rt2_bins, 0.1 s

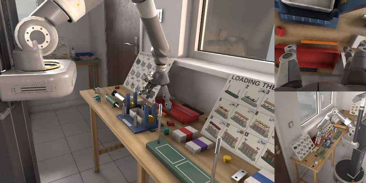R 570 231 69, -1 3 -100, -37 93 3, 152, tips 0 -93 176, 30 123 159, 0 90 178, -30 125 157. Base. Camera 236 -723 463, 21 92 -32, 98 -22 2

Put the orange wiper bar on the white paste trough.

0 128 128 127 128 129 128 0 128 128 128 128 128 128 128 128 128 128 128 128 128 128 128
